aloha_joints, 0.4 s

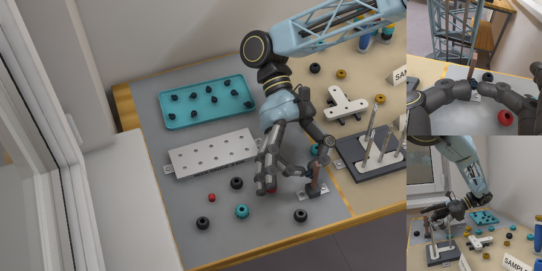R joints 15 73 51 90 -17 99 -57, 499 206 839, -91 -7 -40, -15 98 16, 7, tips 0 -17 158, 30 95 176, 0 14 161, -30 95 176. Torso joints 449. Base. Camera -47 462 1715, 62 -6 -78, -19 -98 -8
[0.255, 1.269, 0.897, 1.568, -0.293, 1.734, -0.990, 0.05, 0.000, -0.017, 0.158, 0.030, 0.095, 0.176, 0.000, 0.014, 0.161, -0.030, 0.095, 0.176, 0.449, 0.000, 0.000, 0.000]

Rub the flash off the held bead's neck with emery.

[0.250, 1.268, 0.895, 1.563, -0.291, 1.734, -0.992, 0.00, 0.000, -0.008, 0.153, 0.030, 0.095, 0.176, 0.000, -0.003, 0.151, -0.030, 0.095, 0.176, 0.449, 0.000, 0.000, 0.000]
